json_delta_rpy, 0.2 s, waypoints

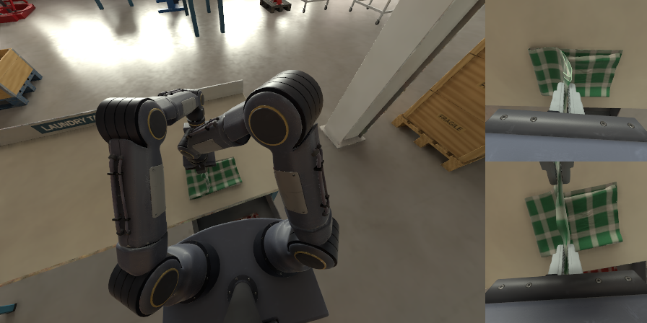R 405 74 978, 19 5 -98, -1 -100 -5, 6. L 521 72 980, -23 6 -97, -2 -100 -6, 7. Base. Head -12 57. Camera 41 -21 1569, 53 -10 -84, -20 -98 0

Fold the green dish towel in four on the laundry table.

{"right": {"position": {"x": 0.5, "y": 4.5, "z": -0.7}, "rotation": {"roll": -0.4, "pitch": 0.0, "yaw": 0.0}, "grip": 0.07}, "left": {"position": {"x": 0.7, "y": 4.8, "z": -0.8}, "rotation": {"roll": -0.3, "pitch": 0.0, "yaw": 0.1}}, "base": {"forward": 0.1, "left": 1.6, "turn_left": 0.0}}
